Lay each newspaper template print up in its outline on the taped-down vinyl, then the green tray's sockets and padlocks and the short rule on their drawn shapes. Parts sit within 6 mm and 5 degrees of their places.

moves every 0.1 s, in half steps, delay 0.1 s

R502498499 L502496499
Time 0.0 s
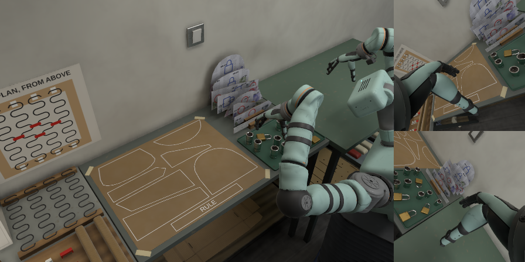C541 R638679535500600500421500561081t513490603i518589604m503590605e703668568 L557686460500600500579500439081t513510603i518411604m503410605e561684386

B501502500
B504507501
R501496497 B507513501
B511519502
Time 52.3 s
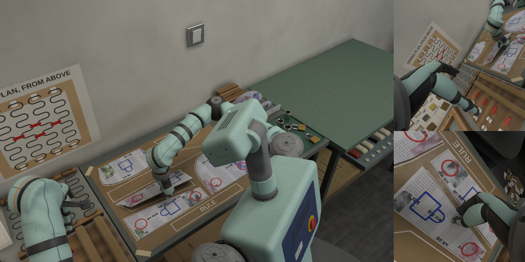C541 R461745446464581546546558433000t511533605i517546606m503546606e513684492 L418666367500600500530500405081t513510603i518411604m503410605e452664292

hold
Rt501506498i500495498m500498498
Rt501500500i500499500m500499500
Rt500499500i500501500m500501500
Rt500498500i500501500m500502500
Rt500498500i500501500m500502500
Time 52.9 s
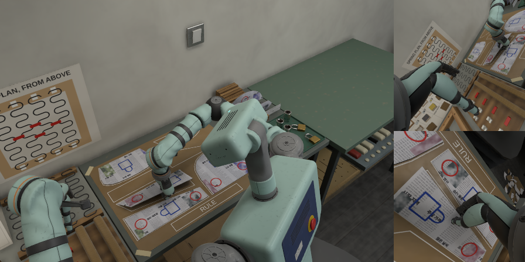C541 R461745447465582546546558433004t511531605i517548606m503547606e513684492 L418666367500600500530500405081t513510603i518411604m503410605e452664293

Rt500497500i500502500m500503500
Rt501493499i500507499m500506499
Rt501494499i500505498m501505499
Rt501497500i500503499
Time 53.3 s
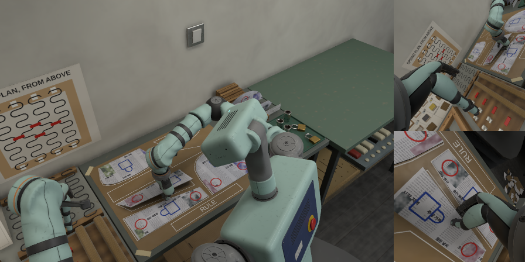C541 R461745447465582545547558433012t512527604i517552606m503552606e513685492 L418666367500600500530500405081t513510603i518411604m503410605e452664292

Rm501500500
Ri501499500
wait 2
R508490491496500498500t500499500i500501500m500502500
R515478482492500493500
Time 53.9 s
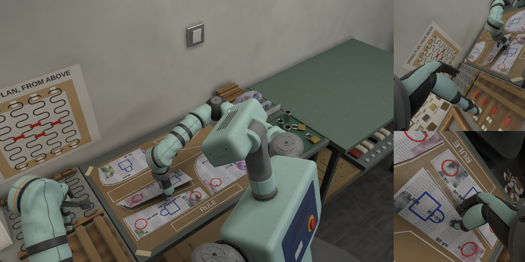C541 R461745447465582545547558433015t512525605i518553605m504553605e513684492 L418666367500600500530500405081t513510603i518411604m503410605e452664292

R520450482492502493500
R524428493490510494500i500501500
R535436533493536495500
R544454574495562496500
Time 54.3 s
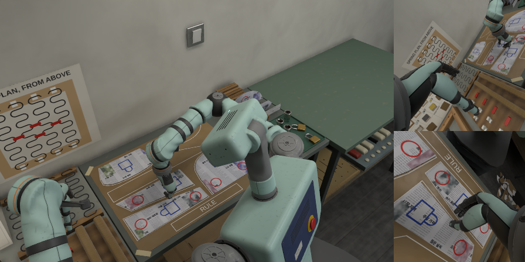C541 R465736443470586541547551428018t512524605i518554605m504555605e515678493 L418666367500600500530500405081t513510603i518411604m503410605e452664292

R548464592496572498500
R550466596496574498500e588464546
R552466595496574498500
R552466595496574498500
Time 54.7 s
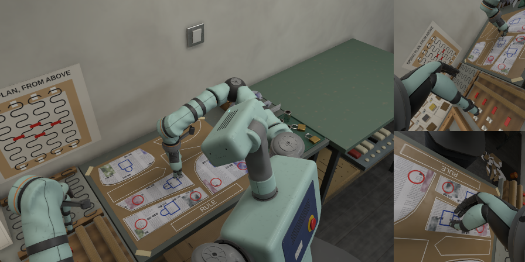C541 R477726464497588547500547412018t512525605i518555605m504555605e538668506 L418666367500600500530500405081t513510603i518411604m503410605e452664293

R550466596497574499500
R552466595497572499500
R553468597496572500500
R553468597495572503500
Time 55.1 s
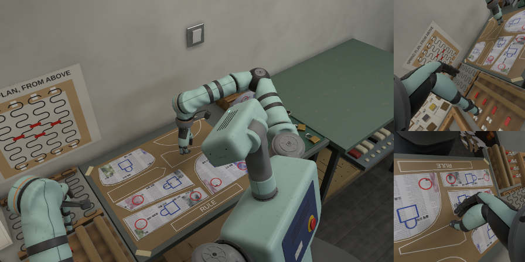C541 R487720482520589540458545421018t512525605i518555605m504555605e554666510 L418666367500600500530500405081t513510603i518411604m503410605e452664292

R553470597495572503500
R555474597494570506500
R558478598496570509500
R561480599495570512500
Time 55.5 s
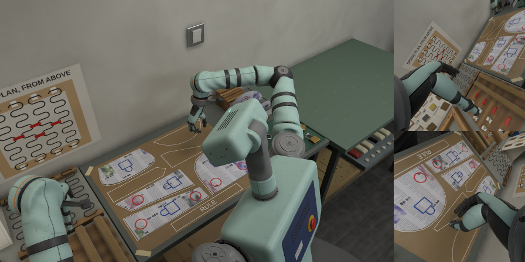C541 R499714504534592520420539454018t512525605i518555605m504555605e575665510 L418666367500600500530500405081t513510603i518411604m503410605e452664293

R562482598495570516500
R566486596499568519500
R566488596504568519500
R566490596505568520500
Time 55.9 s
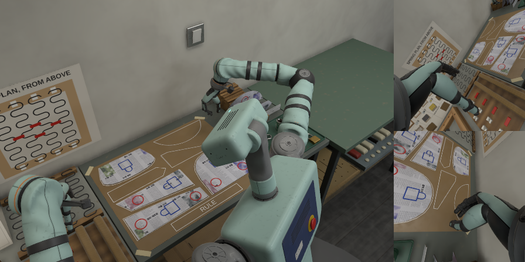C541 R513711525527596499404527501018t512525605i518555605m504555605e594667506 L418666367500600500530500405081t513510603i518411604m503410605e452664293

R565488594507568521500
R565488594511568519500
R569492594513566515500e535506480
R570498591514562513500e528508484
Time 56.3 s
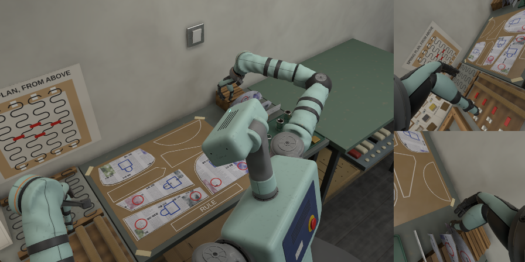C541 R527710546510599493415512552018t512524605i518555605m504555605e606668500 L419666367500600500530500405081t513510603i518411604m503410605e452664293

R570510582512548509500e517506490
R569520569508530507500e512504493
R555522549506514503500
R541520532
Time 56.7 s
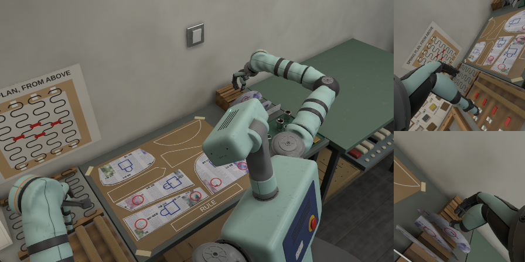C541 R542712565500600498439501579018t512524605i518555605m504555605e611669497 L419666367500600500530500405081t513510603i518411604m503410605e452664293

R526514517502500499500
R515506510
R506500503
hold
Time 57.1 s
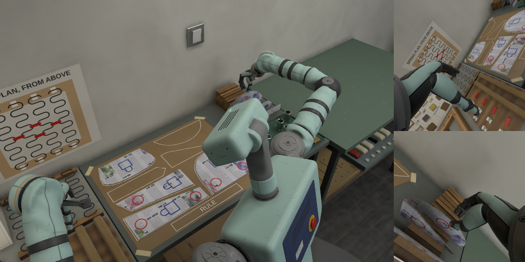C541 R549716571499600500441500581018t512524605i518555605m504555605e612670497 L419666367500600500530500405081t513510603i518411604m503410605e452664293

R501498497
hold
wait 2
R500496496
R499496494
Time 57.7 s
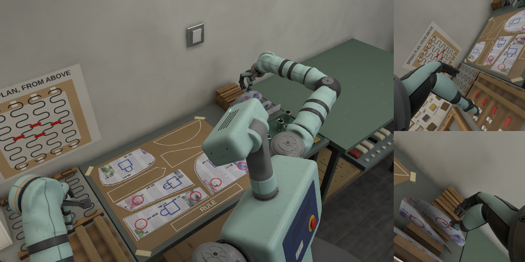C541 R549716571500600500441500580018t512524605i518555605m504555605e612670497 L419666367500600500530500405081t513510603i518411604m503410605e452664293

hold
hold
hold
R502516499t501506500i500496500m500495500
R499534498
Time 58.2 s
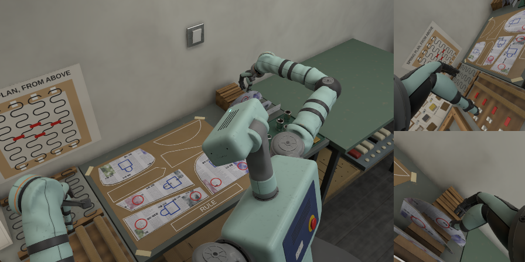C541 R549716570500600500441500580018t512525605i518555605m504555605e612670496 L419666367500600500530500405081t513510603i518411604m503410605e452664293

R499532498t500506500i500496500m500494500
R501524497t500505500i500495500m500494500
R502512496t500505500m500494500
Rt500506500i500495500m500494500
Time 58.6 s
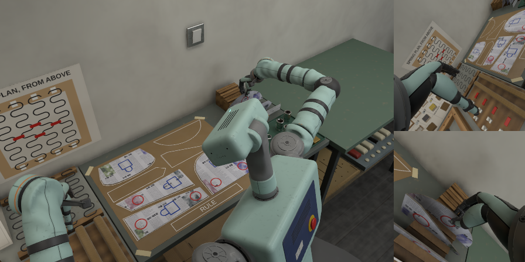C541 R549723570500600500441500581006t513531605i518550605m504548606e611670497 L418666368500600500530500405081t513510603i518411604m503410605e452664293

Ri500495500m500495499
Rt500501499i500495500m500499499
R500498500t500506498i500499499m500497498
Rt501511496i499497498m500496498
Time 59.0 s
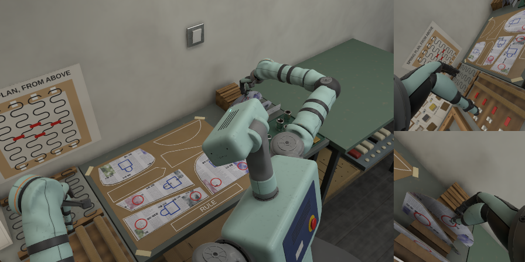C541 R549724570500600500441500580000t513533605i518545606m504545606e611670497 L419666367500600500530500405081t513510603i518411604m503410605e452664293

R501492497t501515495i499495497m500495498
R501470497
R492448493500496500500m500494497
R458448475500476500500i500494498
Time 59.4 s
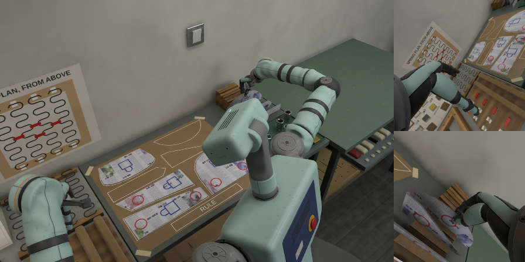C541 R548721570500600500441500580000t513535605i518546605m503546606e612669497 L419666368500600500530500405081t513510603i518411604m503410605e452664293

R423456454500458500500i500493497
R400466442500446500500
R391474438500440500500
R393482432499436498500
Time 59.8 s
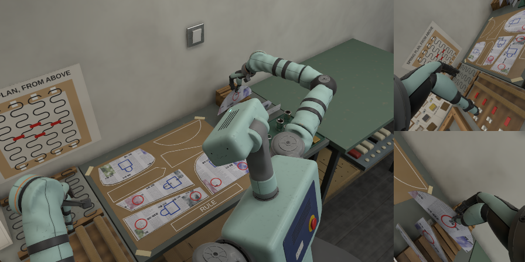C541 R530712560500600500417500556000t513535605i518546605m503545606e605668501 L418666367500600500530500405081t513510603i518411604m503410605e452664293

R399488426498432497500
R412496421498430492500
R426506418498428488500
R445518416498428485500e433490520
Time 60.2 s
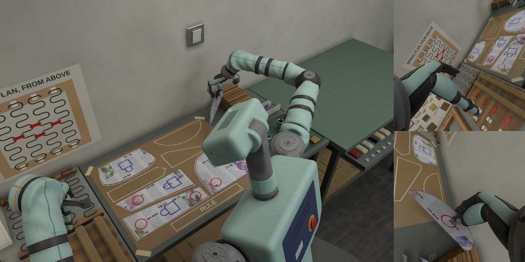C541 R511710546504600500401504514000t513535605i518546605m503545606e595668506 L418666368500600500530500405081t513510603i518411604m503410605e452664293

R458526418501430481500e437492515
R465526426505432481500
R468526435508432482500
R471524452510432481500
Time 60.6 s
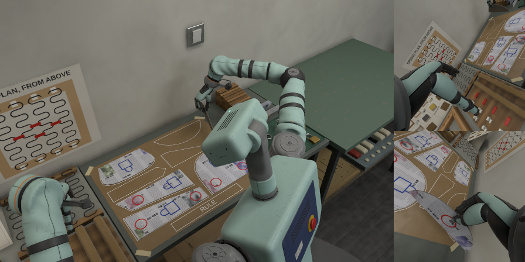C541 R501716529516598508409518462000t513535605i518546605m503545606e582667510 L418666367500600500530500405081t513510603i518411604m503410605e452664293

R470522467512432481500
R470520483516432484500
R472518495520432486500
R473516501522432490500e438502496
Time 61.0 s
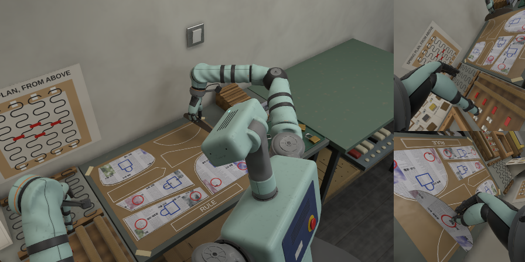C541 R494721522520594528444534424000t513535605i518546605m503545606e566667511 L418666367500600500530500405081t513510603i518411604m503410605e452664293

R473514506523432492500
R474512508523432496500
R477516508522432499500
R477516508524432502500
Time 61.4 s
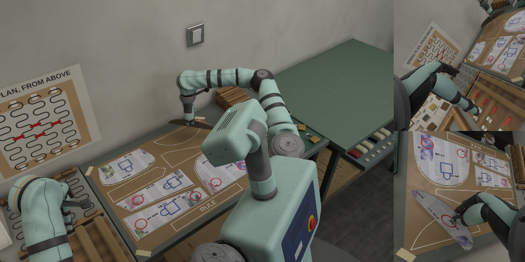C541 R487725525505586550491550414000t513535605i518546605m503545606e555669511 L418666367500600500530500405081t513510603i518411604m503410605e452665293

R477516508524434505500
R480514509522440506500
R483512510518446508500e502512503
R488516507513458506500
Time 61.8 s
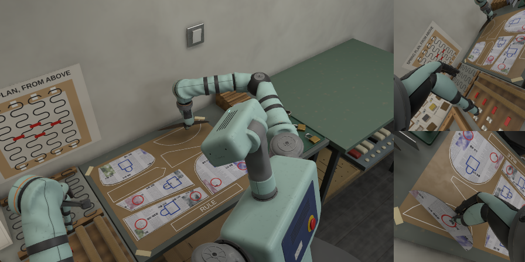C541 R480729527475576560530565430000t513535605i518546605m503545606e554673512 L418666367500600500530500405081t513510603i518411604m503410605e452665293

R494522506507474505500
R499522503505486504500
R500516500
R501506497
